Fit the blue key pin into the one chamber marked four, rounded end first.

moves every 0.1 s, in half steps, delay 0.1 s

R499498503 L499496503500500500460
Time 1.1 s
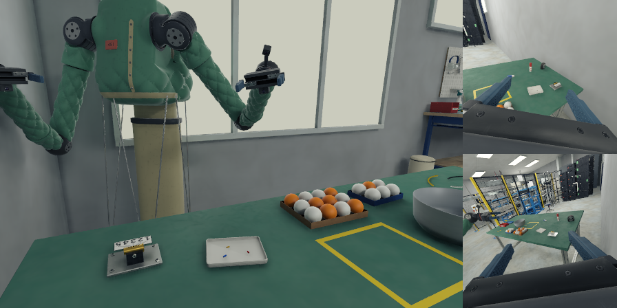C513 R350492438584513448447504415110e284562563 L519495439475523406405514528110e518535604

L494504492502500499460
L491516473504500500460
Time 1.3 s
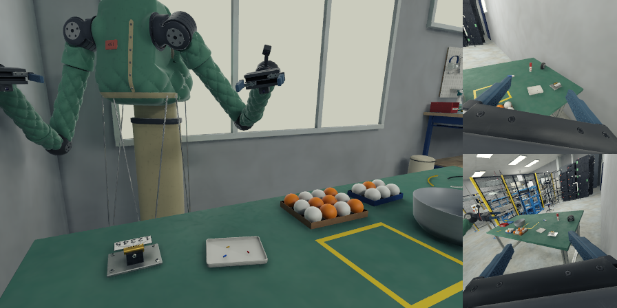C513 R350492438584513448447505415110e284562563 L519496438475524406405514528096e518535603

L486530452506500499460
L484542433509500501470
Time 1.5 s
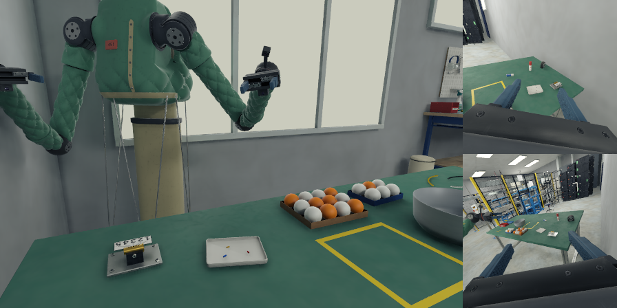C513 R350492438584513448447505415110e284562563 L517500432475526407405513529055e519536598

L480548424511500500500
R497496503 L479550422513500499500
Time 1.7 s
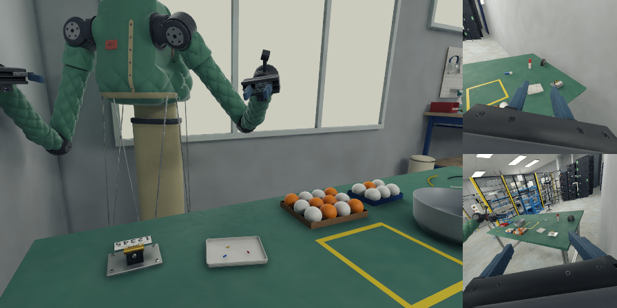C513 R350492438584513448447505415110e284562563 L515505423475530408405511529044e521538590

L480550424514500498500
L480552424515500500500
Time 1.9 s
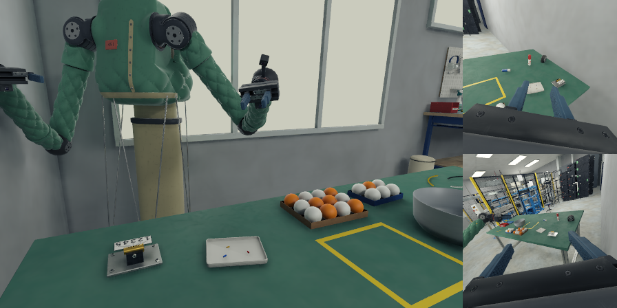C513 R350492438584513448447505415110e284562563 L513511415475535410405510530044e523539581

L480554424513498501500
R499498503 L479556426514498498500
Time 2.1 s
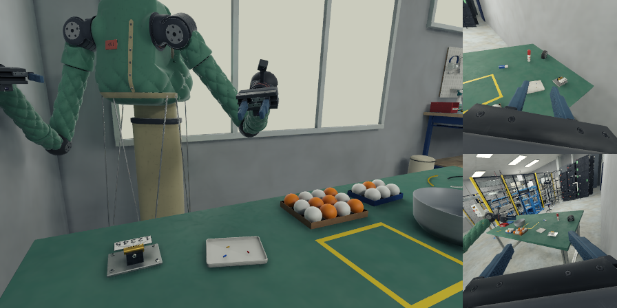C513 R350492438584513448447505415110e284562564 L511520404476540412405508530044e523541572

L479554426514500498500
L481556425515500500500
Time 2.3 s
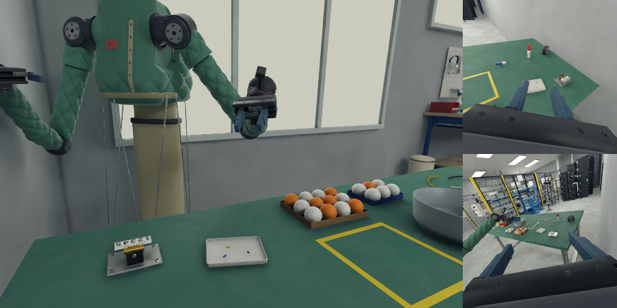C513 R350492438584513448447505415110e284562563 L508526395476546414405507531044e524541563

L480560428517498499500
L481560430516498497500
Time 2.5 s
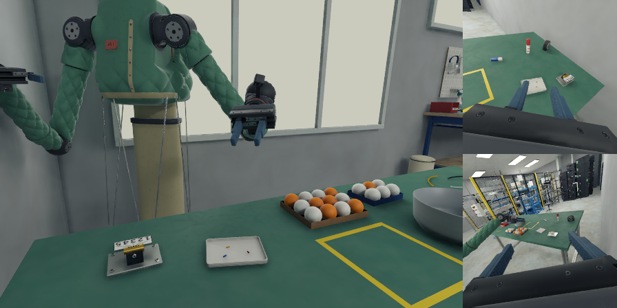C513 R350492438584513448447505415110e284562564 L507532388476550417405505530044e523542554

L481560432516498497500
L482562434517498499500
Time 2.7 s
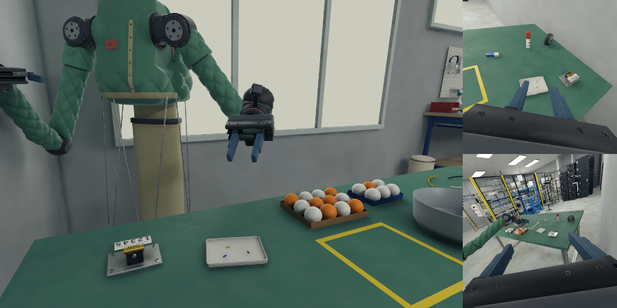C513 R350492438584513448447505415110e284562564 L505539380477555420405504530044e522542546

L481564436519498498500
L482566438521498498500
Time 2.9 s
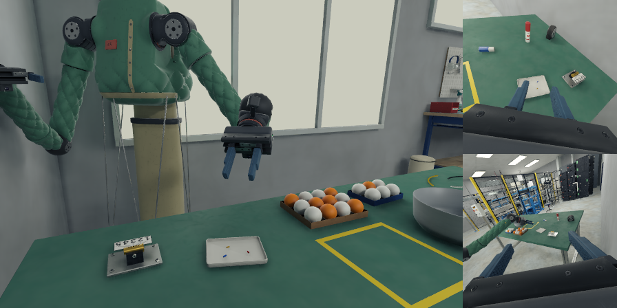C513 R350492438584513448447505415110e284562564 L502549371478563425405502530044e521542537

L483566444519498498500
L487560454514498498500
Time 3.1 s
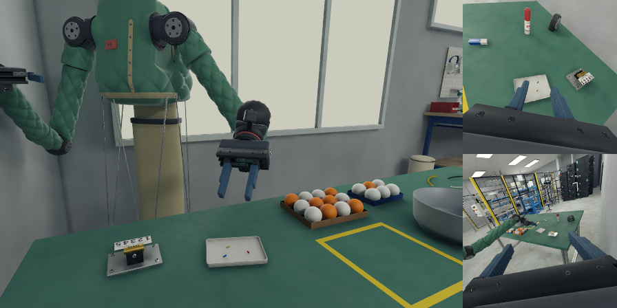C513 R350492438584513448447505415110e284562564 L501557365479568429404501529044e519542529

L488548466510500498500
L493532479
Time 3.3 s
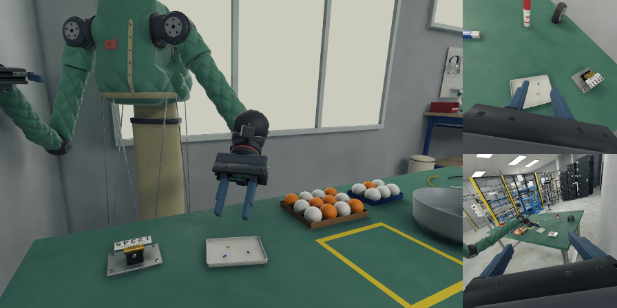C513 R350492438584513448447505415110e284562564 L500561361479570431404500529044e517542524

L496518491
hold
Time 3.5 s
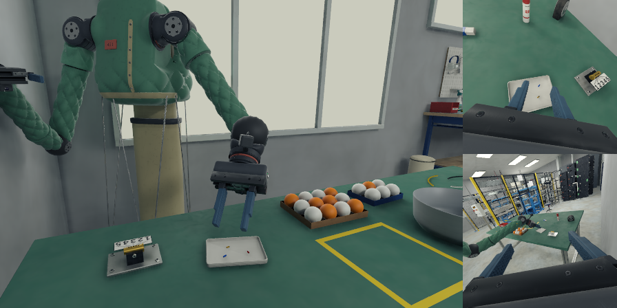C513 R350492438584513448447505415110e284562564 L499564360479570432404500529044e516542523

hold
hold
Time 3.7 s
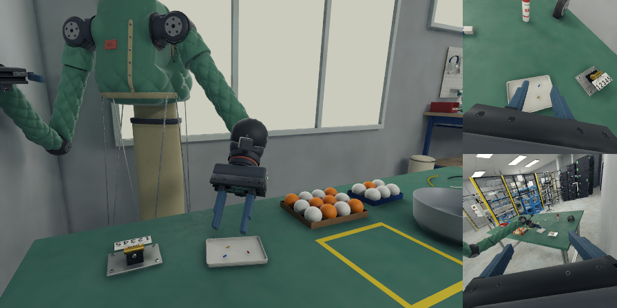C513 R350492438584513448447505415110e284562564 L499564360479570432404500529044e516542523

hold
L498496501
hold
L497492503e490504491
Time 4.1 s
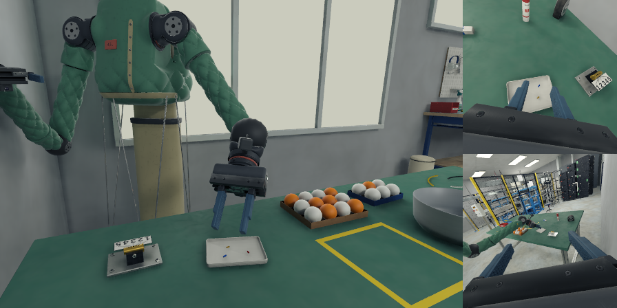C513 R350492438584513448447505415110e284562564 L499564360479570432404500529044e516542523

R497498503
hold
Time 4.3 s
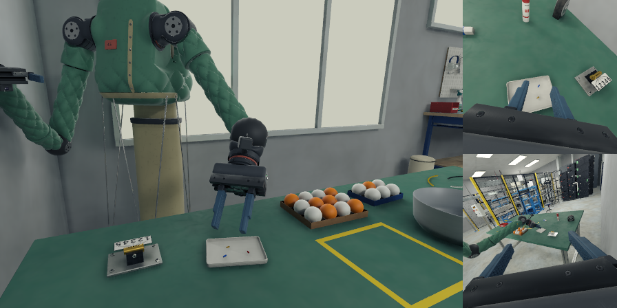C513 R350492438584513448447505415110e284562564 L499564360479570432404500529044e515543523

hold
hold
L500498500508486499473
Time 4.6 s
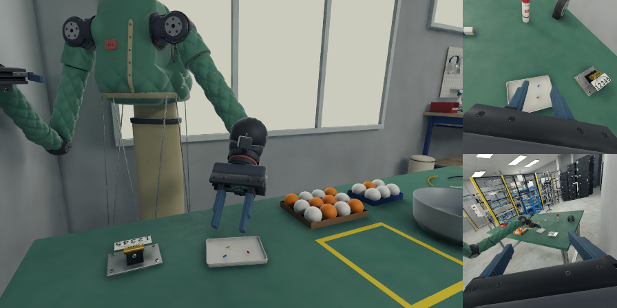C513 R350492438584513448447505415110e284562564 L499564360479570432404500529044e515543523

L499498498516470497500
L497498493523456497500
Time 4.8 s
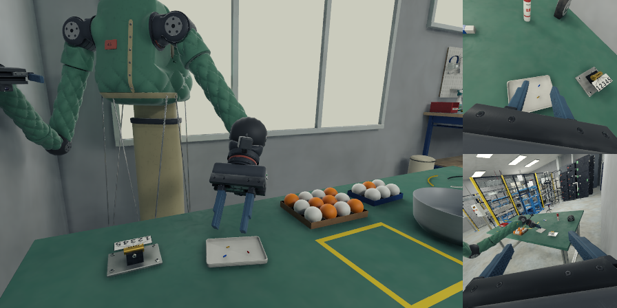C513 R350492438584513448447505415110e284562564 L499564359487574434402500519044e512544520

L499500492532444497500e460502432
L499502492536438502500e493474418
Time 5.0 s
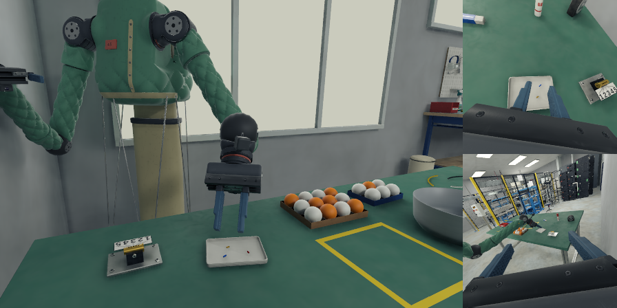C513 R349492438584513448447505415110e284562564 L499565358500581442400499498017e508545514

L504502494535438505500e522450414
L505502496534438509500e526442413
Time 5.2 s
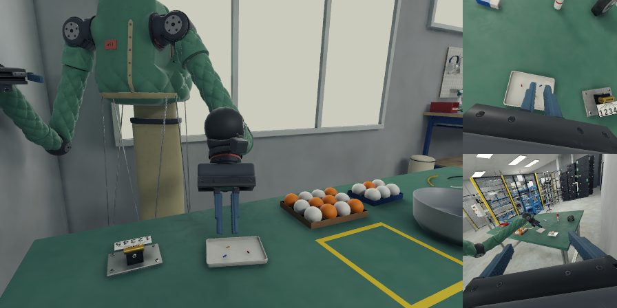C513 R349492438584513448447505415110e284562564 L499565357509587451402499480017e510540506

R500496504 L504500498532438513500e521440413
L502500499531438517500e516440415
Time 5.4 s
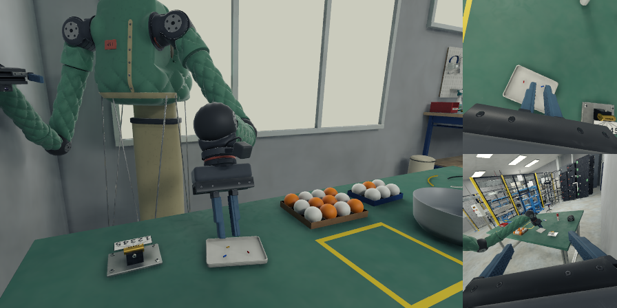C513 R350492438584513448447505415110e284562564 L500566357516594469412499452017e513533497

L500502500529438522500e510442422
L500502500526440524500e506446434
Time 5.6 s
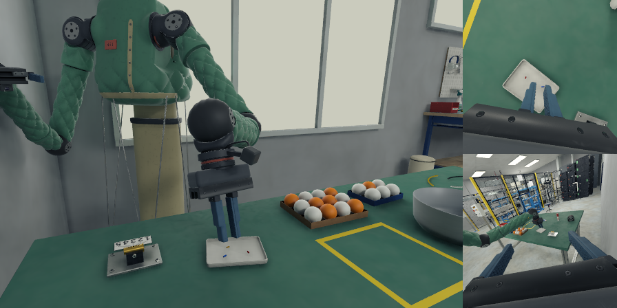C513 R350492438584513448447505415110e284562564 L500567356515597480422499437017e515527490

L501500502522438525500e508448442
L502500504515436524500e500468459
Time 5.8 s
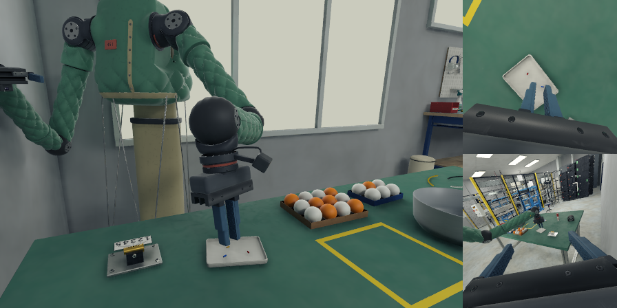C513 R350492438584513448447505415110e284562564 L500568356508600494444500417017e517521484

L502502504510434518500e494484472
L497502503505432511500e490494482
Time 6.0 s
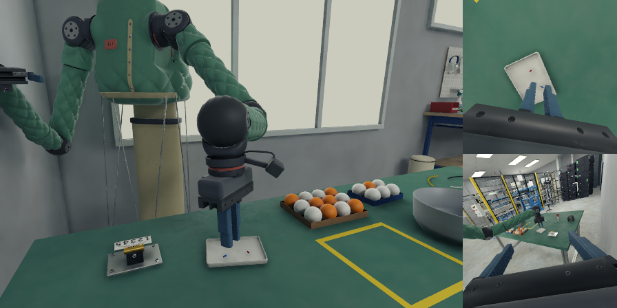C513 R350492438584513448447505415110e284562564 L501568356502600499461500408017e517520482

L497500503500430504500
L498502505500428500500e484508494
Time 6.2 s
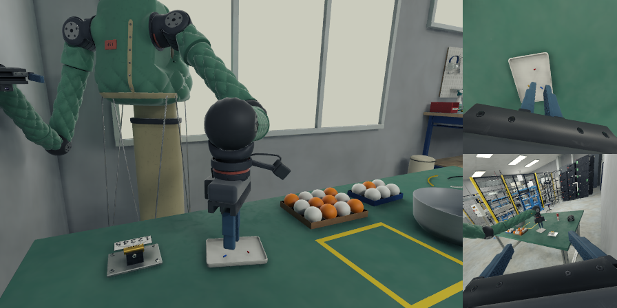C513 R350492438584513448447505415110e284562564 L500569357499600500493500400017e516521482

L498504505499430498500e492500491
L497502503500428500500
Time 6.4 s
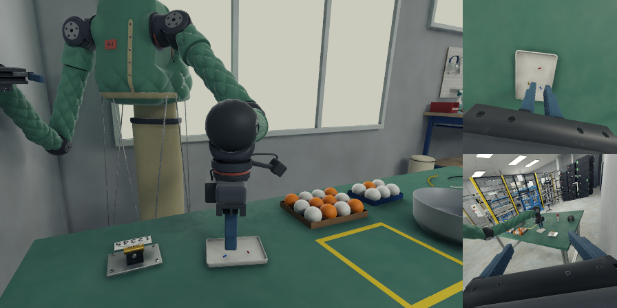C513 R350492438584513448447505415110e284562564 L500570357500600500513500401017e516521483

L495502504500432500500e492500492
L494504507500438500500
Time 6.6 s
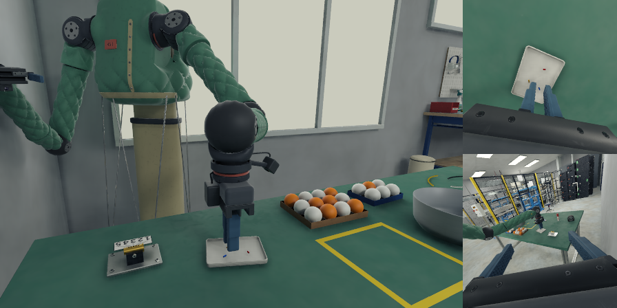C513 R350492438584513448447505415110e284562564 L500570357499600500539500408017e516521483

L496502506500444500500
L495502504500460500500
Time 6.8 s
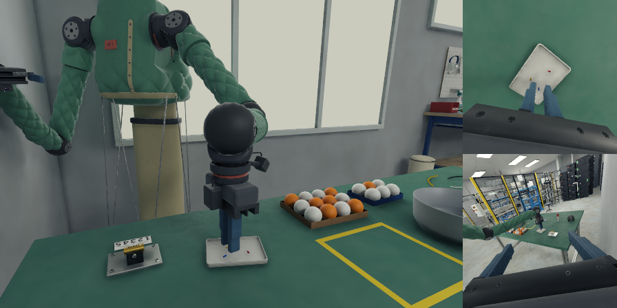C513 R350492438584513448447505415110e284562564 L500571357500600500559500419017e515523483

L497502503500474500500
L499500503500488500500
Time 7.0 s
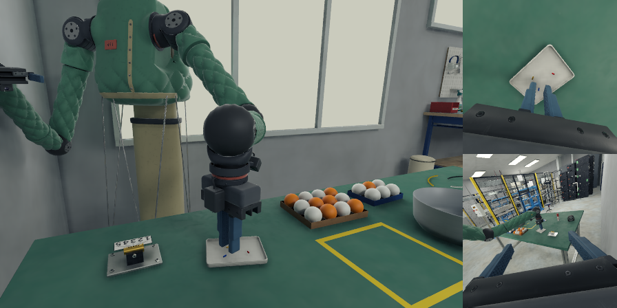C513 R350492438584513448447505415110e284562564 L499572358500600500570500428017e514524484

hold
hold
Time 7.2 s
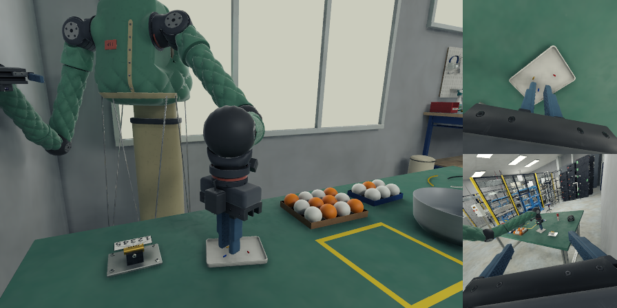C513 R350492438584513448447505415110e284562564 L499572358500600500572500431017e513524483

L499500503
L498504505500498500500
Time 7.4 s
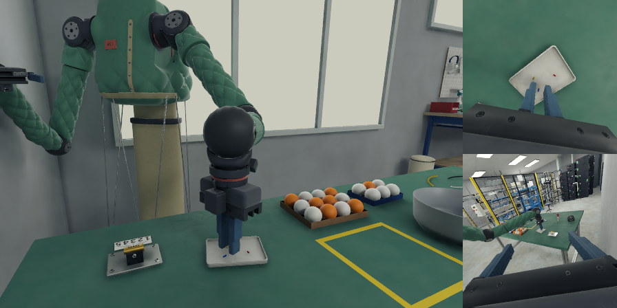C513 R350492438584513448447505415110e284562564 L499573358500600500572500431017e513524483

L498506505
L499506503499498498500
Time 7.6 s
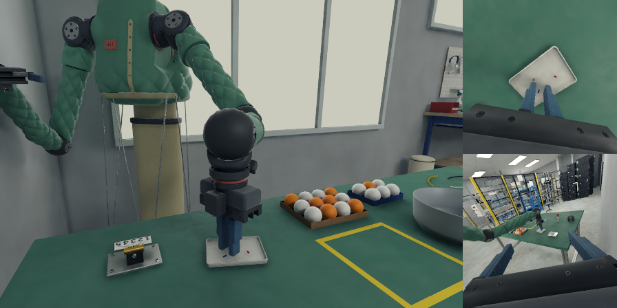C513 R350492438584513448447505415110e284562564 L499574358500600500573500431017e513525484

L499504503
hold
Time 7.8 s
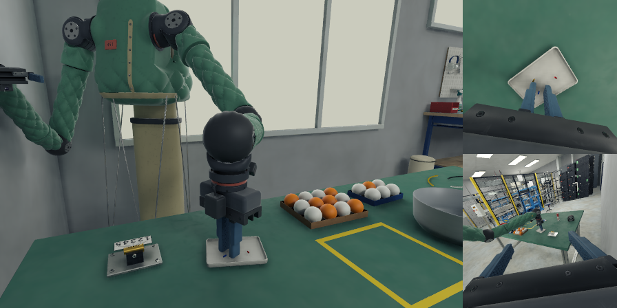C513 R350492438584513448447505415110e284562564 L499575358500600500573500432017e513525484

L498498501
hold
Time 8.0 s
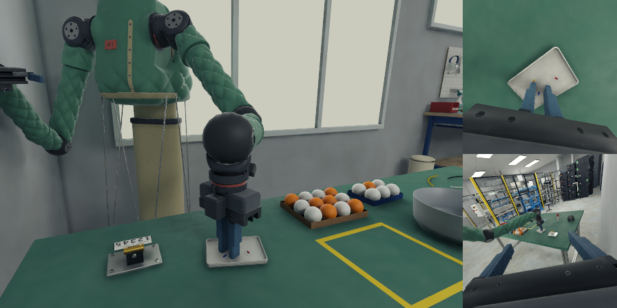C513 R350492438584513448447505415110e284562564 L499575358500600500573500432017e513525484

hold
hold
L498496501
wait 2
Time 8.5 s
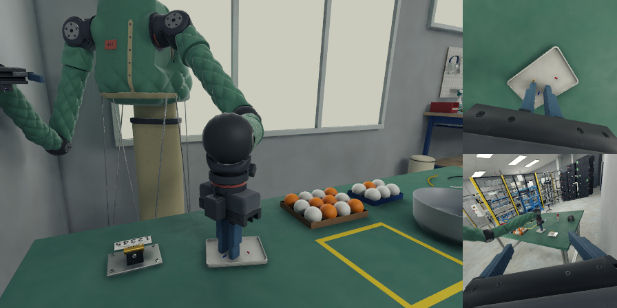C513 R350492438584513448447505415110e284562564 L499575358500600500573500432017e513525484

hold
L497494503
L497492503
L498494501
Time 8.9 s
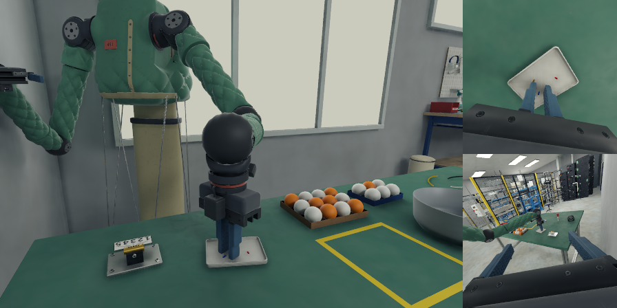C513 R350492438584513448447505415110e284562564 L499575358500600500573500432017e513525484

hold
hold
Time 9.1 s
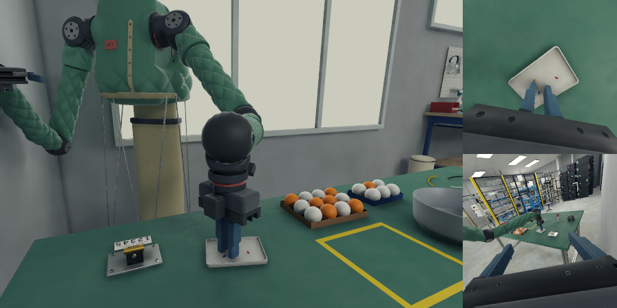C513 R350492438584513448447505415110e284562564 L499575358500600500573500432017e513525484

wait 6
L499498503
hold
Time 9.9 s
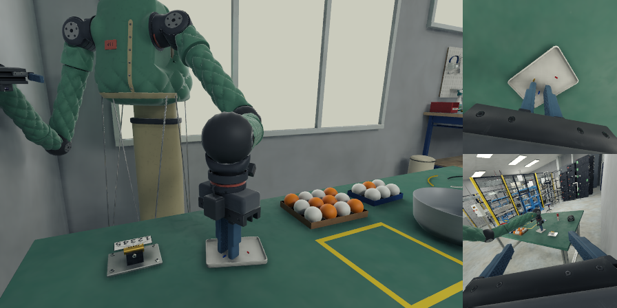C513 R350492438584513448447505415110e284562564 L499575358500600500573500432017e513525484

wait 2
L499496503500500500495
hold
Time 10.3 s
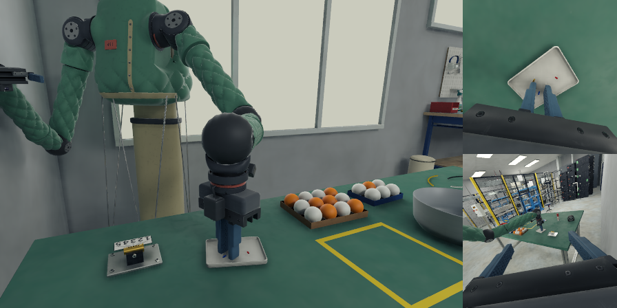C513 R350492438584513448447505415110e284562564 L499575358500600500573500432017e513525484

hold
L499496503500500500496
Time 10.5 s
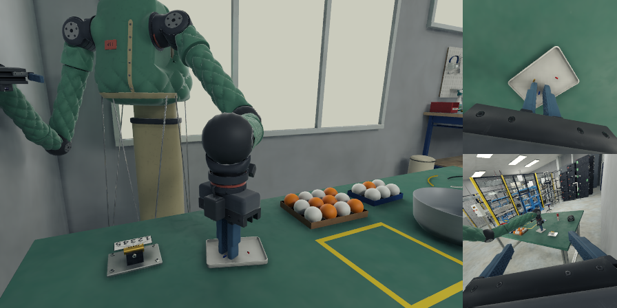C513 R350492438584513448447505415110e284562564 L499575358500600500573500432012e513525484

hold
L499496503498500501497
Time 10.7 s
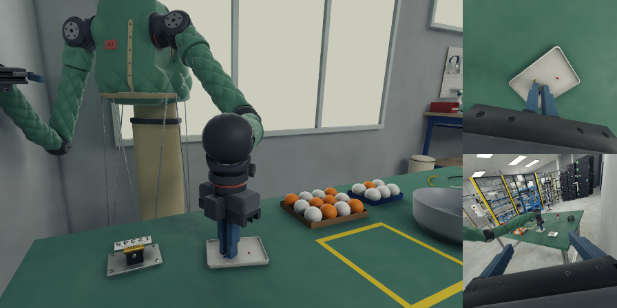C513 R350492438584513448447505415110e284562564 L499575358500600500573500432009e513525484

hold
hold
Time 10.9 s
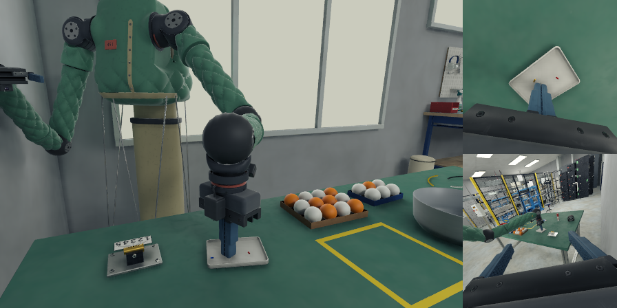C513 R350492438584513448447505415110e284562564 L499575358500600499573500432001e513525484

hold
hold
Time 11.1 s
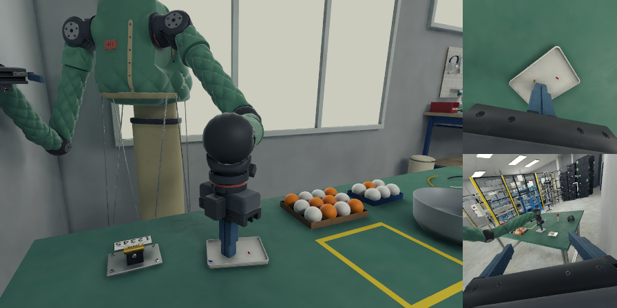C513 R350492438584513448447505415110e284562564 L499575358500600500573500432001e513525484

L496490502500500500519
L496482500500504500500
L494476496500524500500
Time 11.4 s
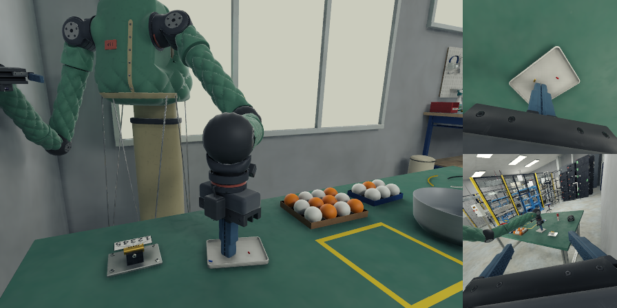C513 R350492438584513448447505415110e284562564 L499574357500600500572500431002e513524484

L493476494500546500500
L492480491500560500500
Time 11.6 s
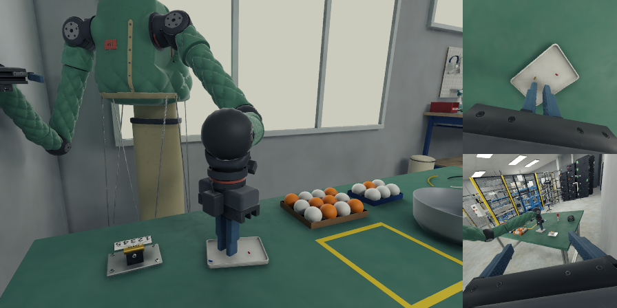C513 R350492438584513448447505415110e284562564 L498572357500600500564500423020e515522482

L486486488500568500500
L484490487500570500500
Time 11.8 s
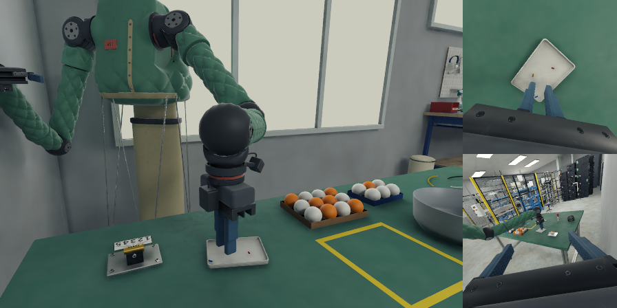C513 R350492438584513448447505415110e284562564 L497570355500600500543500410020e516519480

L486496487500570500500
L486498488498566501500
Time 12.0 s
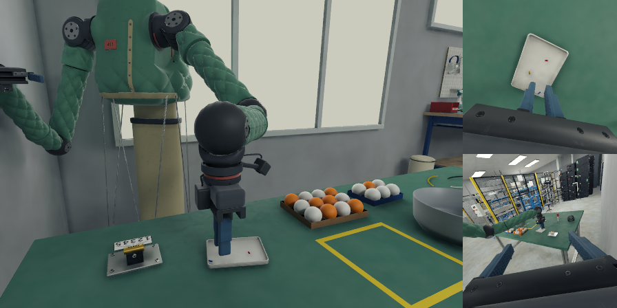C513 R350492438584513448447505415110e284562564 L495570353500600500511500401020e517516478

L490502491500558500500
L494502496500540500500
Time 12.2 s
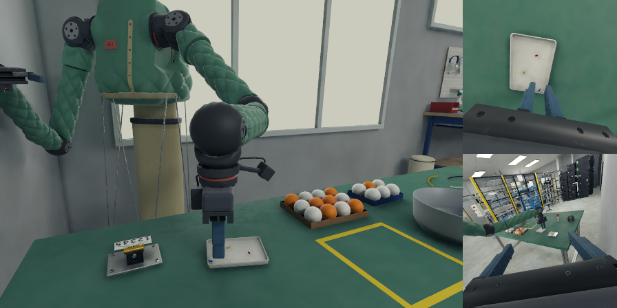C513 R350492438584513448447505415110e284562564 L494571352500600500488500401020e518514477

L496502500498522501500
L498498501498510501500
